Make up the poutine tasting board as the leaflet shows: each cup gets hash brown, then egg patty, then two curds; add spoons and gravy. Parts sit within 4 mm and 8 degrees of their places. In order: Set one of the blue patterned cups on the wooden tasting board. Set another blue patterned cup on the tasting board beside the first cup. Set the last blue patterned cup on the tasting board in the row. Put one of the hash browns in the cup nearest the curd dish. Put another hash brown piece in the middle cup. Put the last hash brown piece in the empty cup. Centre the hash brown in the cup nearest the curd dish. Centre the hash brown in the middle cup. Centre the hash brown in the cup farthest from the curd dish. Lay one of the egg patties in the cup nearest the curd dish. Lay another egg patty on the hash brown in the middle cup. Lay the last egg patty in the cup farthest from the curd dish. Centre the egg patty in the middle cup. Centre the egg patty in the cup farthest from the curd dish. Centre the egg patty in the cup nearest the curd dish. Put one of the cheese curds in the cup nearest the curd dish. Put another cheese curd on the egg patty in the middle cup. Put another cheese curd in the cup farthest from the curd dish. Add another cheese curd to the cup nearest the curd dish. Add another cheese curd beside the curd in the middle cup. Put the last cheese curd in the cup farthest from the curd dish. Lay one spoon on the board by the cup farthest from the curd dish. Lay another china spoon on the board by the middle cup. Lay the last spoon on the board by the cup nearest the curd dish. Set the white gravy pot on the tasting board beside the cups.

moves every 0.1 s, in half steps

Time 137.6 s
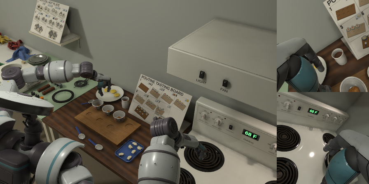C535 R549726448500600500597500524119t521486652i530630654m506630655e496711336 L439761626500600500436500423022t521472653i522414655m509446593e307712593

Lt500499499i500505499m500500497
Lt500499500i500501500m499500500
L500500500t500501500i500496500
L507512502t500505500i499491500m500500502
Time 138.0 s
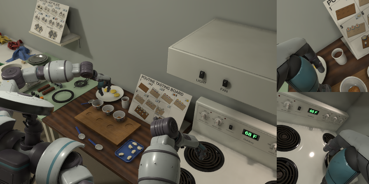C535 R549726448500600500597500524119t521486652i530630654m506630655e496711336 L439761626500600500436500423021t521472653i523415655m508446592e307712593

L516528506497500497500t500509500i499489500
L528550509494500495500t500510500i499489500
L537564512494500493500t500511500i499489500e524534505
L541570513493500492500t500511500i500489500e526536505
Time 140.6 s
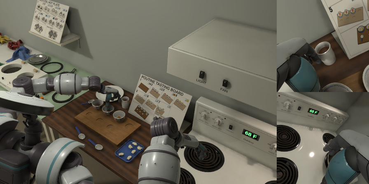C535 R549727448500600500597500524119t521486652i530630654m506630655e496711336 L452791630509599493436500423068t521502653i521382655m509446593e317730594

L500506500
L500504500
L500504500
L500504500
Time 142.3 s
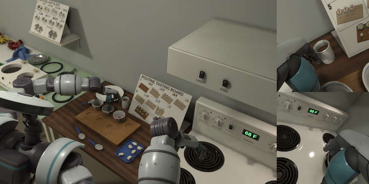C535 R549727448500600500597500524119t521486652i530630654m506630655e496711336 L452793630509599492436500423068t521502653i521382655m509446593e317731594

L500502494
L500502494
Lt501500500
L501498498
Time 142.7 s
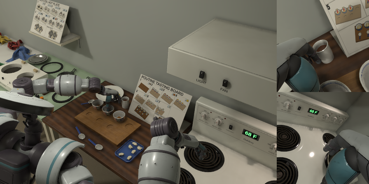C535 R549727448500600500597500524119t521486652i530630654m506630655e496711336 L452793629509599492436500423068t521502653i521382655m509446593e316731594

L500484500
L500468500
L501456502
L502454499
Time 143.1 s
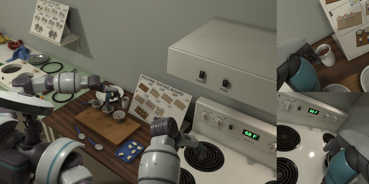C535 R549726448500600500597500524119t521486652i530630654m506630655e496711336 L452786629509599493436500423068t522502653i521382655m509446593e316729594

L500470500
L500490500
hold
hold
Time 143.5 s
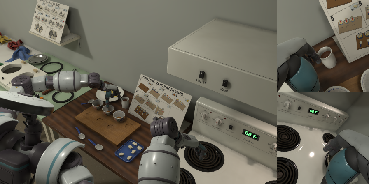C535 R549727448500600500597500524119t521486652i530630654m506630655e496711336 L452784629509599493436500423068t522502653i521382655m509446593e316728594

L500492500t500498500i500501500
L500482500t500494500i500504500e498484501
L500468500t500491500i500508500
L496456499t500490500i500510500
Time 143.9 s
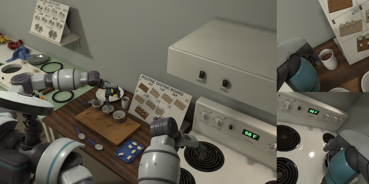C535 R549727448500600500597500524119t521486652i530630654m506630655e496711337 L452779629509599493436500423058t522495653i521388655m509446593e316725595

L482440497503502503500t500489500i500511500
L467428493506502507500t499489500i500511500e476456497
L454432491507500508500t499489500i500511500e469450494
L449442490507500510500t499490500i500511500
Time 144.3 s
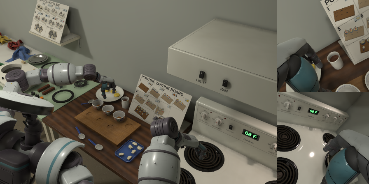C535 R549726448500600500597500524119t521486652i530630654m506630655e496711336 L444765627504600497436501423038t521483653i521401655m509446593e311717594

L458464491507502510500t500491500i500511500
L472478496t500491500i501511500
L487490498501500504500t501491500i501506500
Lt500497500i501505500
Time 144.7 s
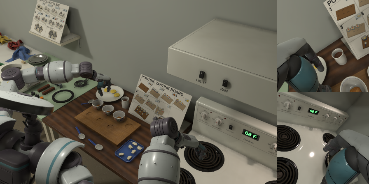C535 R549726448500600500597500524119t521486652i530630654m506630655e496711336 L439761626501600500435501424022t521472653i522412655m509446593e306713593

Lt500499499i500505499m500500498
Lt500501500i500502500m500500499
Lt500499500
Lt500503502i500493502m500500506
Lt500514502i501484502m499495525
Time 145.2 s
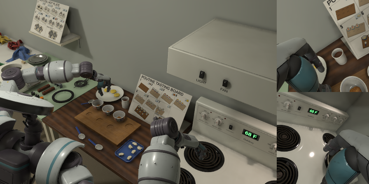C535 R549726448500600500597500524119t521486652i530630654m506630655e496711336 L439761626500600500435500424022t521472653i523413655m509446593e307713593

Lt500530501i505474502m497469551
Lt500534498i510465498m498434554
Lt501525497i508475497m499437536
Lt501514498i506486498m503457512
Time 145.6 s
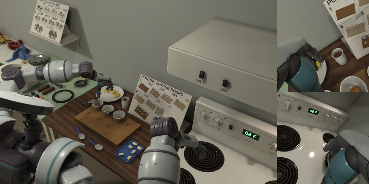C535 R549727448500600500597500524119t521486652i530630654m506630655e496711336 L439761626500600500435500424101t521506653i531378655m506391654e307713593

Lt500508498i503495499m503481500
Li502497500m502489500
Li501497499
Lt500494501i500499499m500502500
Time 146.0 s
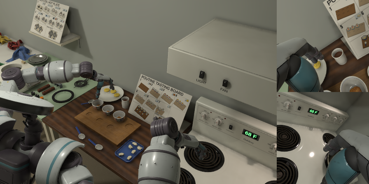C535 R549727448500600500597500524119t521486652i530630654m506630655e496711336 L439761626500600500435500424119t521513652i534373654m509370655e307713593

L508506491t500490502i500504500m500506500
L519516480i500506501m500510500
L536528460i500506500m500505500
L550540444t499500500i500503500m501500500e542510507
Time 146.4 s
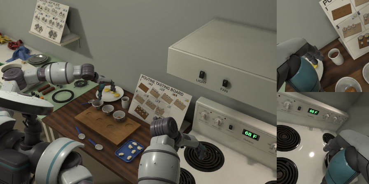C535 R549726448500600500597500524119t521486652i530630654m506630655e496711336 L443764622500600500435500424105t522504654i534378655m509379655e310715594

L563548430t500497500m501500500e554512507
L568554424t500501500i500501500m500501500e564518506
L566552425t500499500m500501500
L558548433t500498500i500503500m500502500
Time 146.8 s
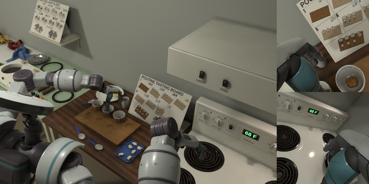C535 R549726448500600500597500524119t521486652i530630654m506630655e496711336 L456775607500600500435500424104t521504654i533380655m509379655e323718595

L544536450
L528524467t500501500i501500500m500501500
L514512483t500502500i500499500m500501500
hold
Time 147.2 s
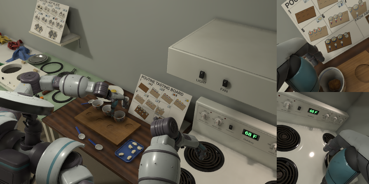C535 R549727448500600500597500524119t521486652i530630654m506630655e496711336 L463781599500600500435500424102t521503654i534381655m509380655e331722595

hold
hold
L501516498i500501500m500501500e498502501
L501534498t500497500i500503500m500503500e500510500
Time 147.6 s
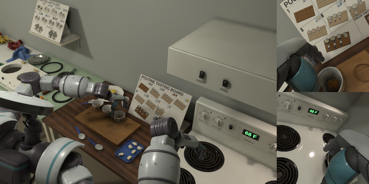C535 R549727448500600500597500524119t521486652i530630654m506630655e496711336 L463783599500600500435500424101t521503654i533382655m509381655e331722595

L501540498t500498500i500501500m500501500
L499536498t500501500i500501500m500501500
L499532498t500499500i500501500m500501500
L500522500t500498500i500502500m500502500
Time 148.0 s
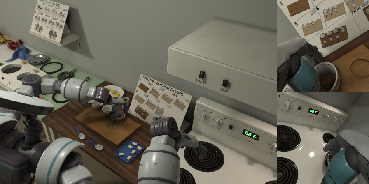C535 R549727448500600500597500524119t521486652i530630654m506630655e496711336 L463790598500600500435500424099t521503654i533383655m509382655e332726595

L500512500t500501500i500501500m500501500
Lt500502500
L500500500t500498500i500501500m500502500
Lt500500499i500499500m499500500
Lt500497500i500501500m500502500
Lt500497500i500505500m500504500
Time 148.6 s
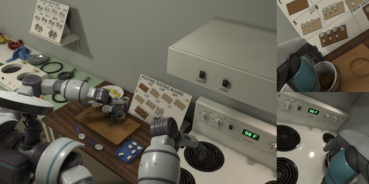C535 R549727448500600500597500524119t521486652i530630654m506630655e496710336 L464791598500600500435500424095t521501653i533385655m509385655e332727595

Lt500495500i500505500m500505500
Li500505500m500505500
Lt500496500i500505500m500505500
Lt500496500i500505500m500505500
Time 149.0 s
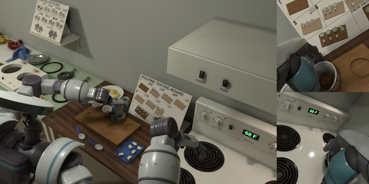C535 R549727448500600500597500524119t521486652i530630654m506630655e496710336 L464791598500600500435500424083t521495653i533392655m509391655e332727595

Lt500496500i500505500m500505500
Lt500496500i500505500m500505500
Lt500496500i500505500m500505500
Lt500496500i501500500m500505500
Lt500500499i501500500m500501500
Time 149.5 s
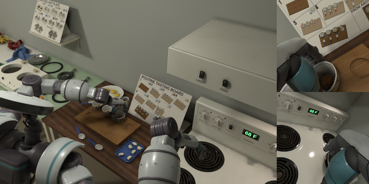C535 R549727448500600500597500524119t521486652i530630654m506630655e496710336 L464791598500600500435500424074t521491653i534396655m509397655e332727595

Lt500496500i500502500m500502499
Lt500491500i499505500m500504499
Lt500488500i499506500m500505499
hold
Lt500487500i500507500m500507499
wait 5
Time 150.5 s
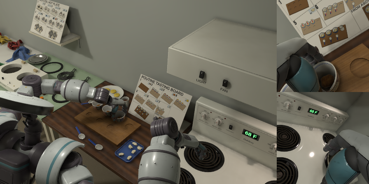C535 R549727448500600500597500524119t521486652i530630654m506630655e496710336 L464791598500600500435500424072t521490653i534397655m509398654e332727595

L500498500500496500500
L500496500500492500500
L500496500500484500500
L500498500500476500500e521494500
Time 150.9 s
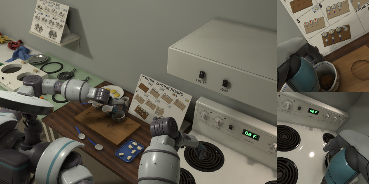C535 R549726448500600500597500524119t521486652i530630654m506630655e496710336 L463791598500600500443500418072t521490653i534397655m509398654e333727595

L500502500500480500500
L502502499500488500500
hold
L500500500
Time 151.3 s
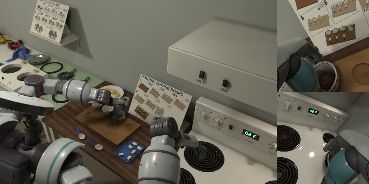C535 R549726448500600500597500524119t521486652i530630654m506630655e496711337 L464791599501600500449500414072t521490653i534397655m509398654e336727595

hold
hold
Lt501490500i499505500m500505500
Lt500497500i500502500m500502500
Lt500501500i500499500m500499500
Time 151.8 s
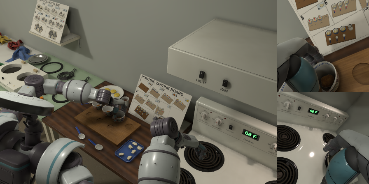C535 R549727448500600500597500524119t521486652i530630654m506630655e496711337 L464791599501600500449500414073t521491653i534397655m509397655e336727595

hold
Lt500501500i500499500m500499500
Li500499500m500499500
Lt500503500i500497500m500497500
Lt500507500i500492500m500492500
Lt500508500i500491500m500491500
Lt500504500
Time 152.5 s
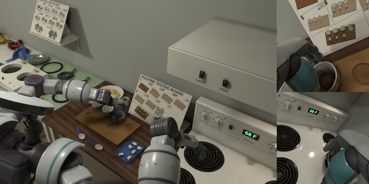C535 R549727448500600500597500524119t521486652i530630654m506630655e496711337 L464791599501600500449500414085t521496653i534391655m509391655e336727595

Li499497500
Lt501499500
hold
L500498500
L500492500
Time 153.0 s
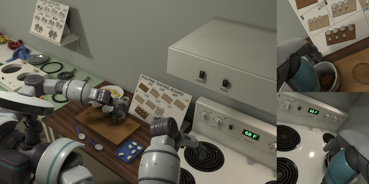C535 R549727448500600500597500524119t521486652i530630654m506630655e496711337 L464791599501600500449500414092t522498653i533386655m509387655e336727595

L500476500
L498458501
L495438506e494464500
L487426514501502502500e484454501
